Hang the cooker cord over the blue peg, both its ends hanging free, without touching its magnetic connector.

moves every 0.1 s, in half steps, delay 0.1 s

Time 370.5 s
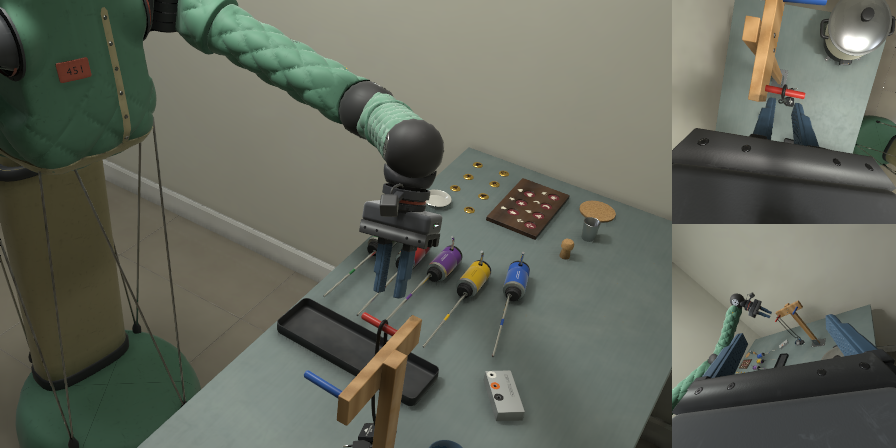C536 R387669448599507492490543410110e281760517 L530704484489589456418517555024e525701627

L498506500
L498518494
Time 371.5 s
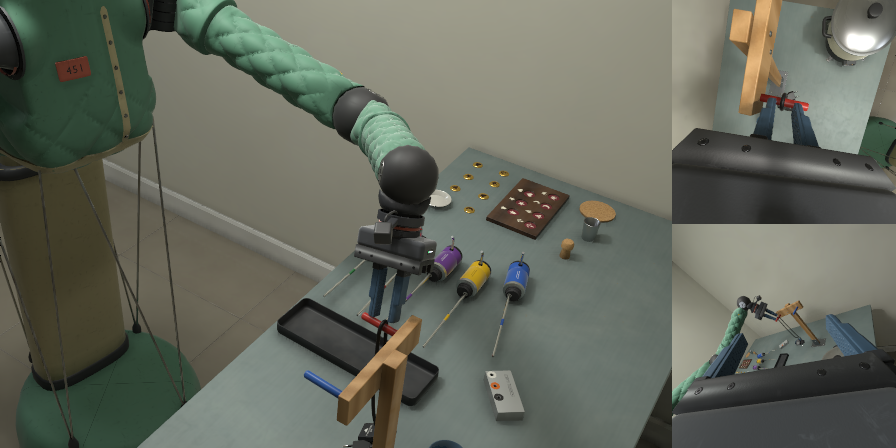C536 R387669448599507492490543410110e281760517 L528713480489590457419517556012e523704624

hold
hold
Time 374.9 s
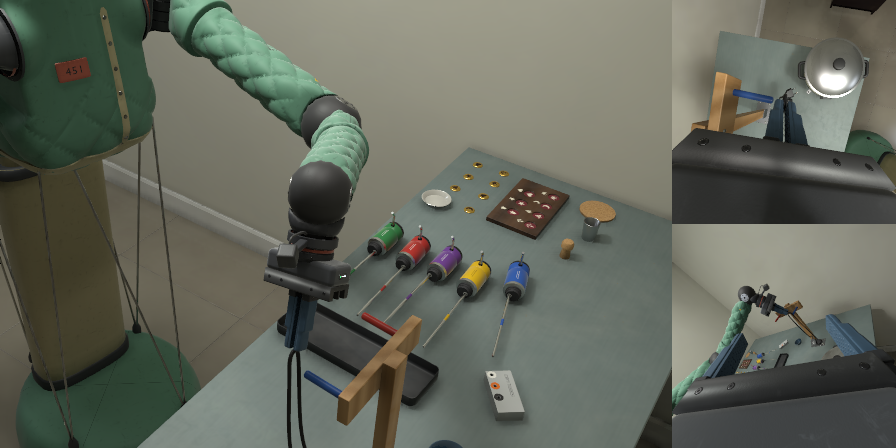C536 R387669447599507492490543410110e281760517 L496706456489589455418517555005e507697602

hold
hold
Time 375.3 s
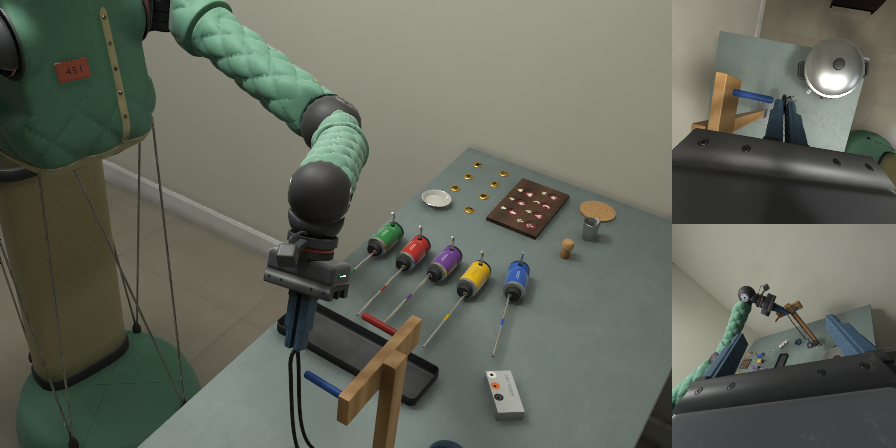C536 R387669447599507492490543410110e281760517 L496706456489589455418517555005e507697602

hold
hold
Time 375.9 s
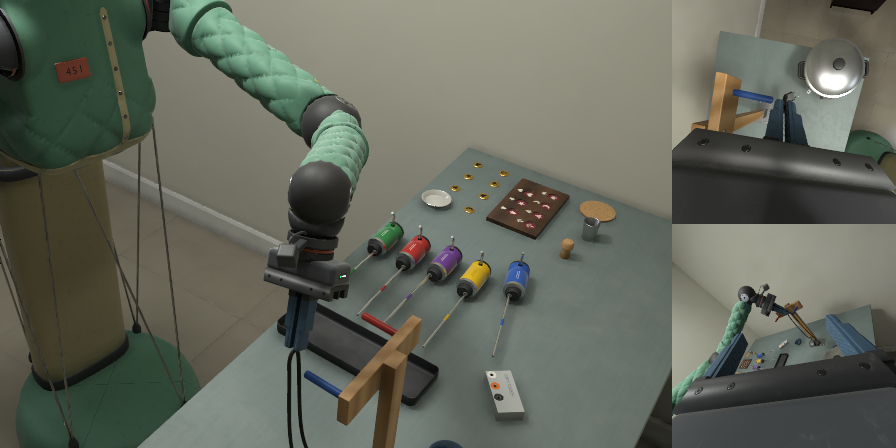C536 R387669447599507492490543410110e281760517 L496706456489589455418517555005e507697602

hold
hold
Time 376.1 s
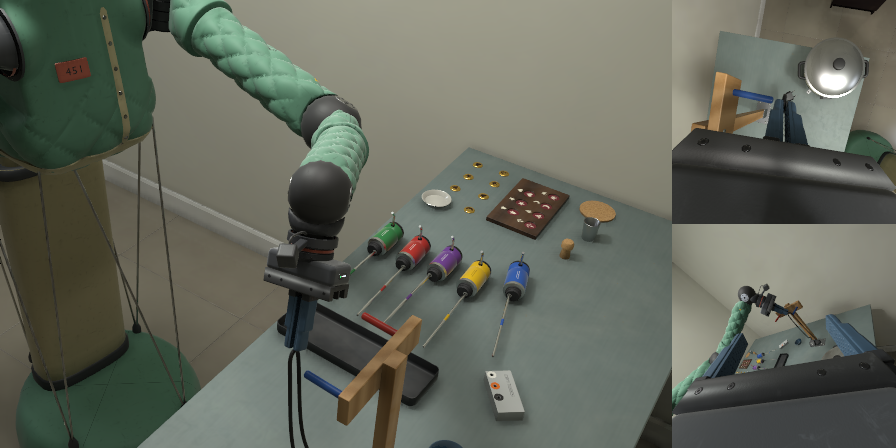C536 R387669447599507492490543410110e281760517 L496706456489589455418517555005e507697602

hold
hold
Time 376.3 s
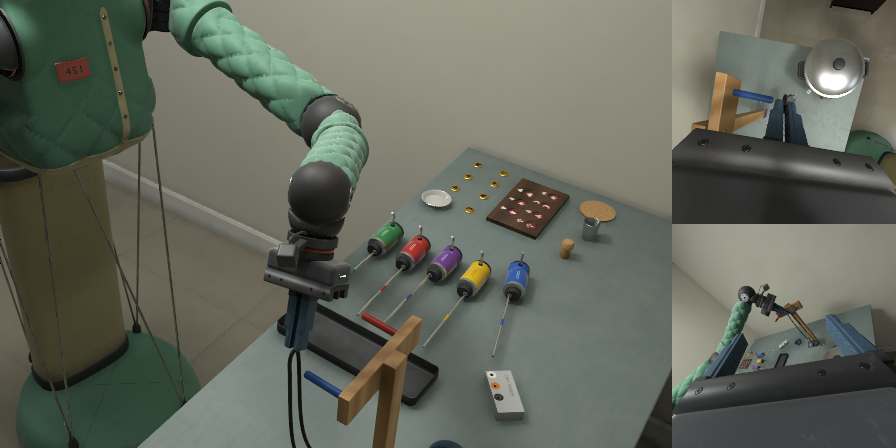C536 R387669447599507492490543410110e281760517 L496706456489589455418517555005e507697602

hold
hold
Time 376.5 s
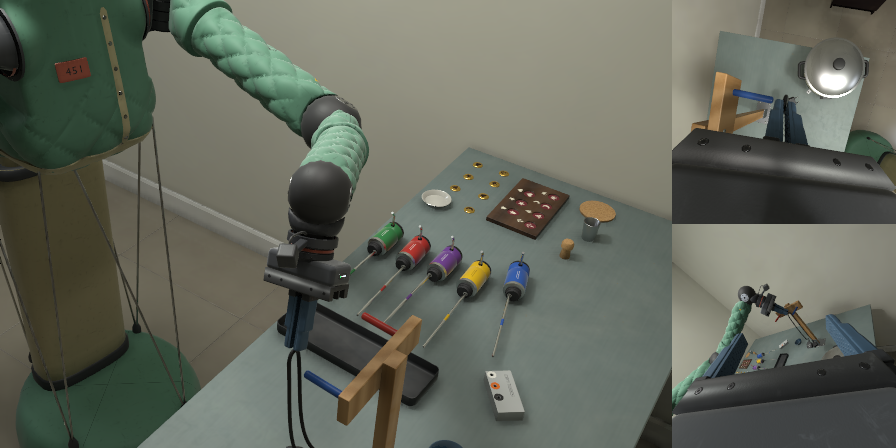C536 R387669447599507492490543410110e281760517 L496706456489589455418517555005e507697602

hold
hold
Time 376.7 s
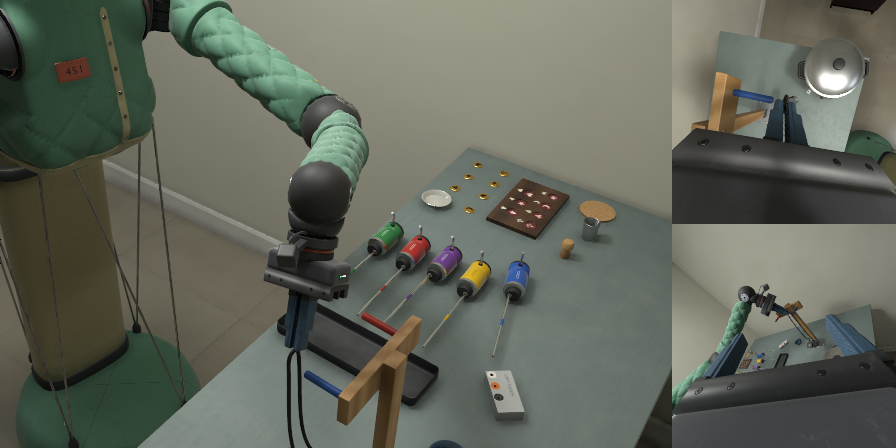C536 R387669447599507492490543410110e281760517 L496706456489589455418517555005e507697602

hold
hold
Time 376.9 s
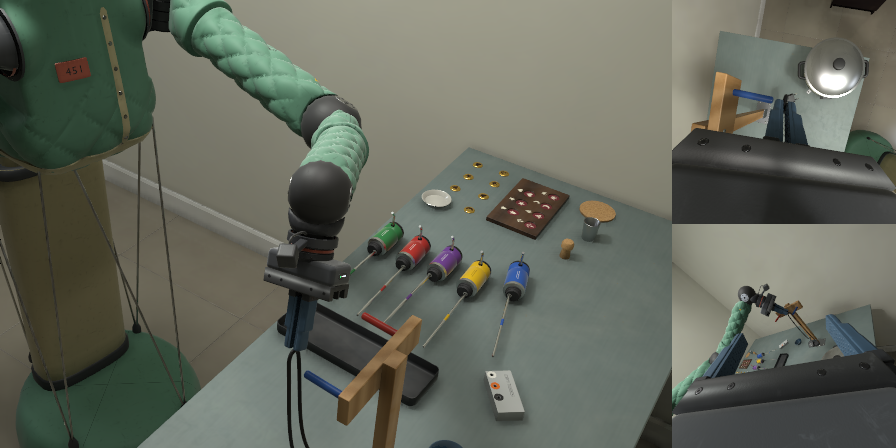C536 R387669447599507492490543410110e281760517 L496706456489589455418517555005e507697602

hold
hold
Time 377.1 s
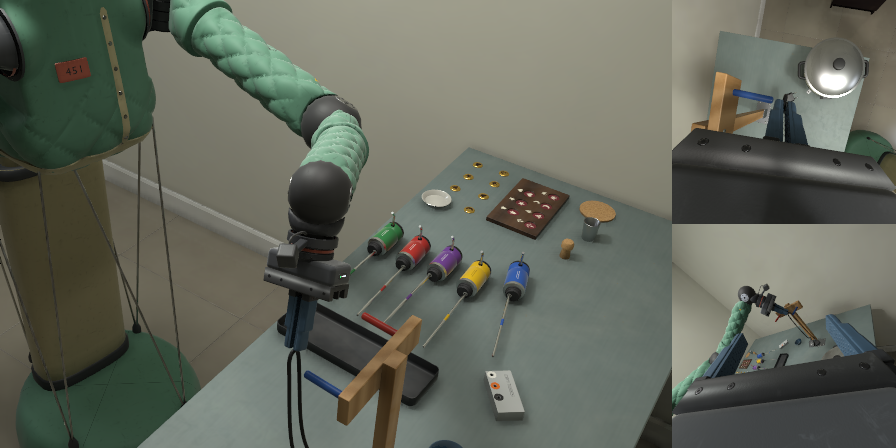C536 R387669447599507492490543410110e281760517 L496706456489589455418517555005e507697602

hold
hold
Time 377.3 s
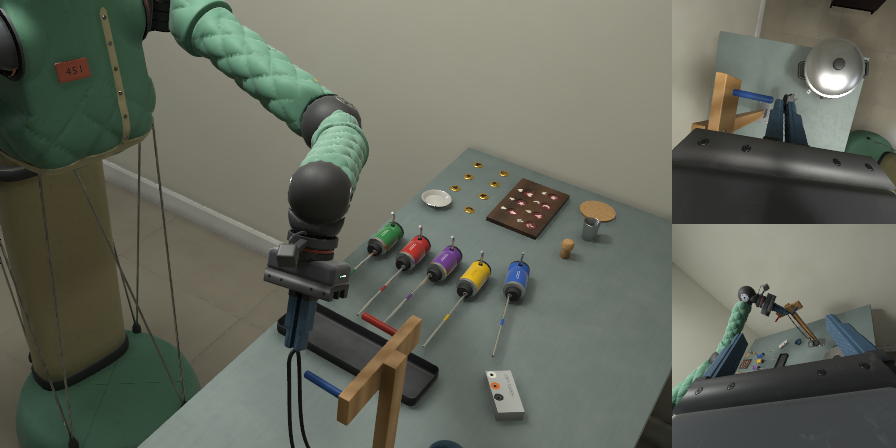C536 R387669447599507492490543410110e281760517 L496706456489589455418517555005e507697602

hold
hold
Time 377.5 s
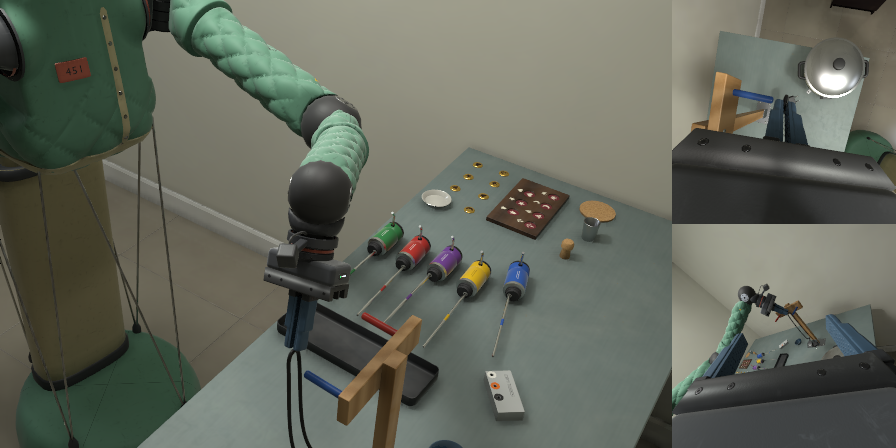C536 R387669447599507492490543410110e281760517 L496706456489589455418517555005e507697602

hold
hold
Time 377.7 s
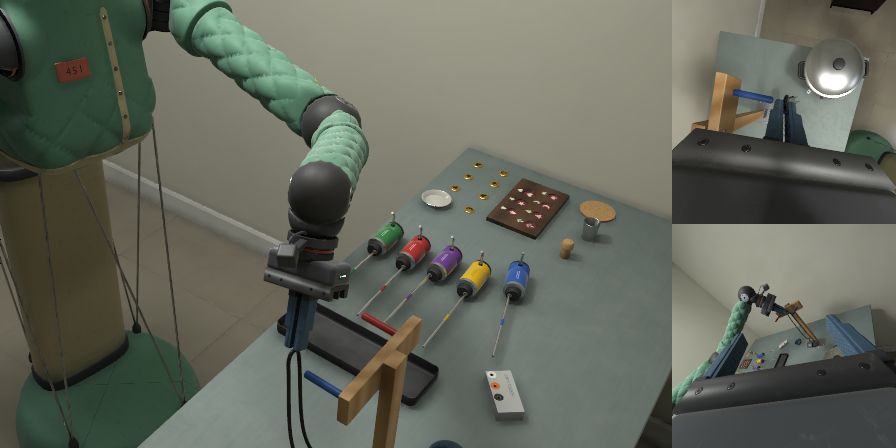C536 R387669447599507492490543410110e281760517 L496706456489589455418517555005e507697602

hold
hold
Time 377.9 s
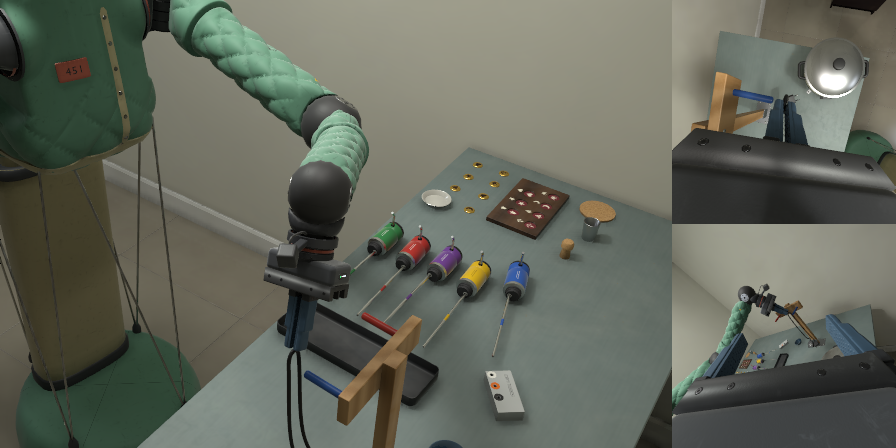C536 R387669447599507492490543410110e281760517 L496706456489589455418517555005e507697602

hold
hold
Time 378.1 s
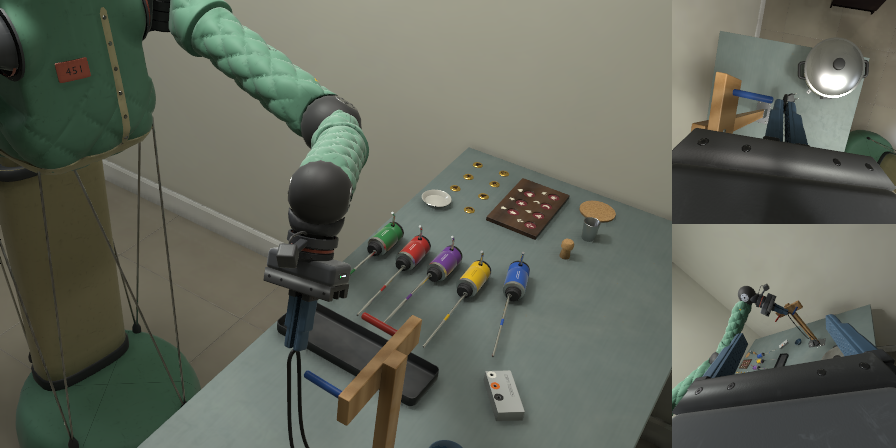C536 R387669447599507492490543410110e281760517 L496706456489589455418517555005e507697602

hold
hold
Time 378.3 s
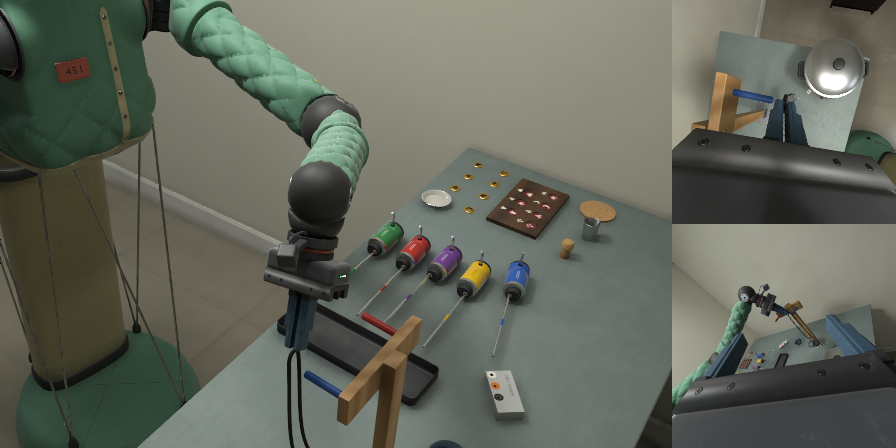C536 R387669447599507492490543410110e281760517 L496706456489589455418517555005e507697602

hold
hold
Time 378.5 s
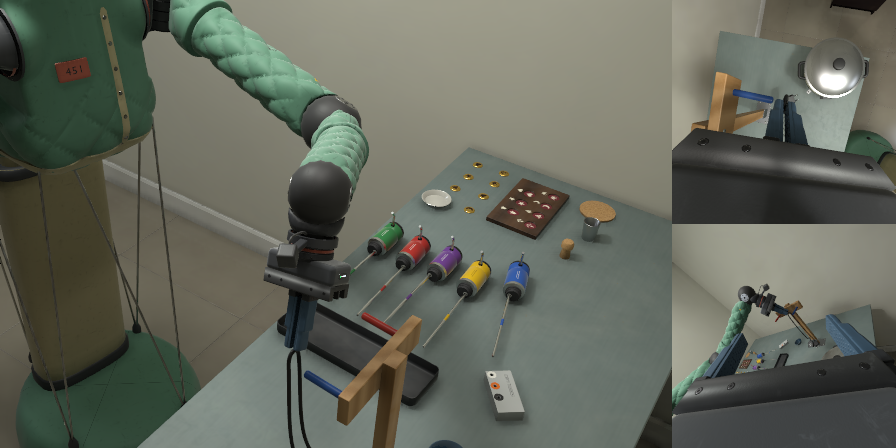C536 R387669447599507492490543410110e281760517 L496706456489589455418517555005e507697602

hold
hold
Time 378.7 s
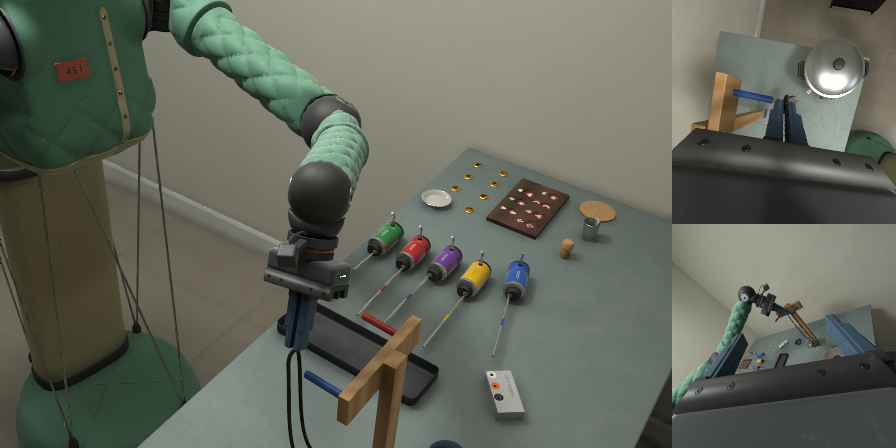C536 R387669447599507492490543410110e281760517 L496706456489589455418517555005e507697602

L508496498
L520496491
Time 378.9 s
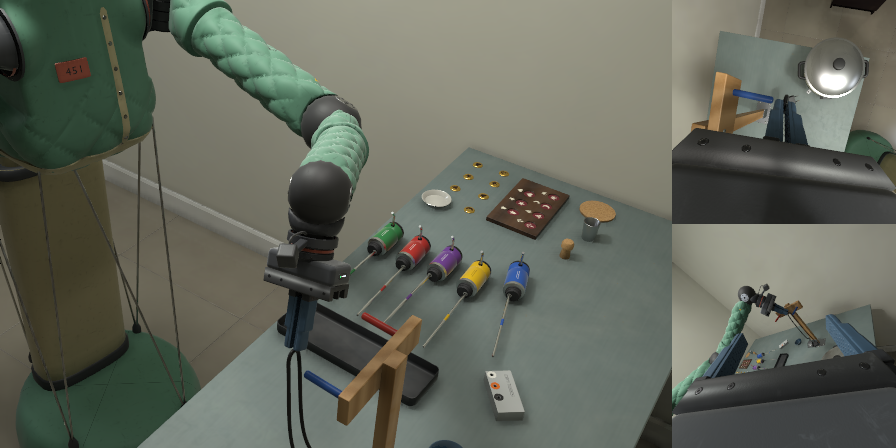C536 R387669447599507492490543410110e281760517 L496706456489589455418517555005e507697602

L527498487
L533498482
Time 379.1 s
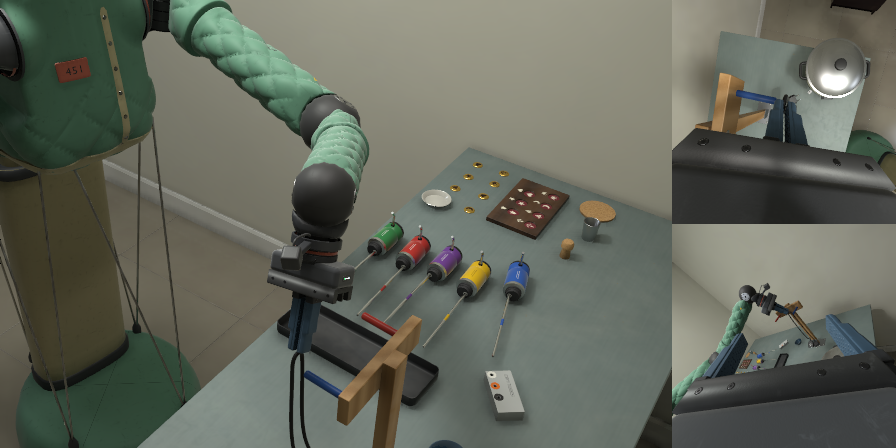C536 R387669447599507492490543410110e281760517 L498706455488589455418517555005e506696601

L535500482
L533502482e462484466
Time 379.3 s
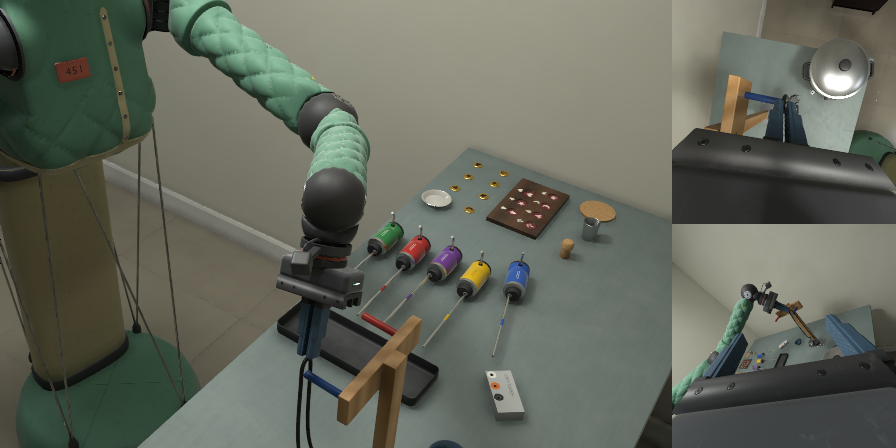C536 R387669447599507492490543410110e281760517 L501706453488589455418517555005e505694600

L525512487
L518522491
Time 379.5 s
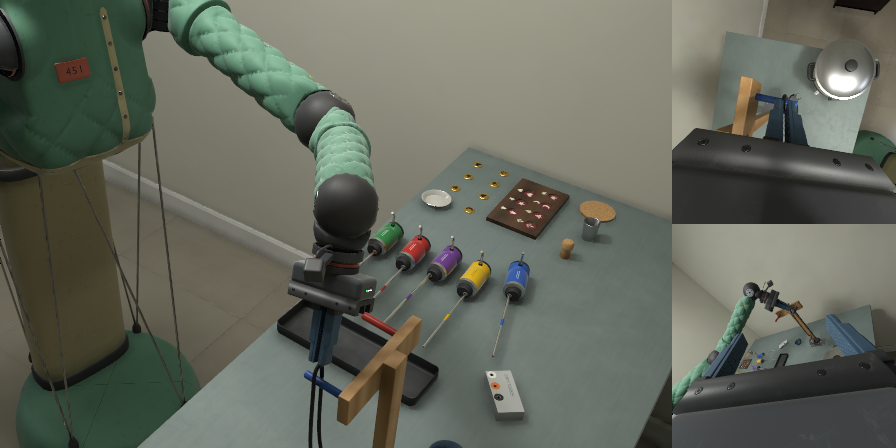C536 R387669447599507492490543410110e281760517 L505707450488589455418517555005e503693598

L510522499
L502514504
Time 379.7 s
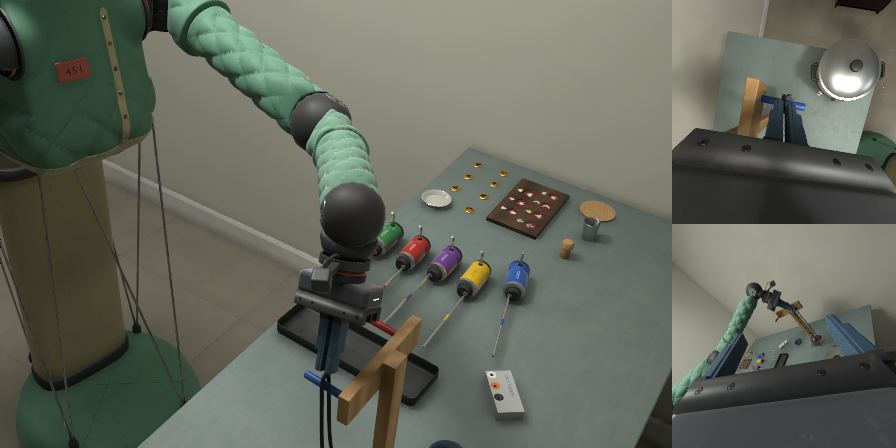C536 R387669447599507492490543410110e281760517 L507710449488589455418517555005e502693597

L500504506
hold
